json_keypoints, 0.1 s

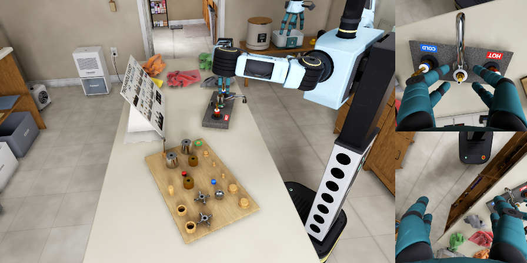R 363 -193 368, 0 0 -100, 0 100 0, 112, tips 19 -66 131, 19 66 131, -19 66 131, -19 -66 131. L 493 160 136, 0 -1 -100, -61 79 -1, 40, tips 18 28 131, 19 -28 131, -19 -29 131, -19 29 131. Base. Camera -259 1073 767, 58 -55 -61, -71 -70 -4
{"right": {"points": [362.8, -193.7, 488.4, 362.6, -259.3, 368.3, 362.6, -127.6, 368.5], "thumb": [18.6, -65.9, 131.1], "index": [18.6, 65.7, 131.2], "middle": [-18.6, 65.7, 131.2], "ring": [-18.6, -65.7, 131.2]}, "left": {"points": [492.6, 160.5, 256.2, 474.3, 183.7, 136.0, 511.0, 135.7, 136.3], "thumb": [18.2, 28.2, 130.6], "index": [18.6, -28.3, 130.8], "middle": [-18.6, -28.9, 130.8], "ring": [-18.6, 29.2, 130.7]}, "base": [0.0, 0.0, 0.000]}

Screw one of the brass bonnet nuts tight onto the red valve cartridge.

{"right": {"points": [363.0, -193.6, 488.3, 362.9, -259.4, 368.3, 362.8, -127.7, 368.4]}, "left": {"points": [493.0, 159.8, 260.7, 474.3, 183.8, 140.7, 511.3, 135.6, 140.7], "index": [18.6, -28.9, 130.7], "middle": [-18.6, -28.5, 130.7], "ring": [-18.6, 28.8, 130.7]}, "base": [0.1, -0.1, 0.000]}
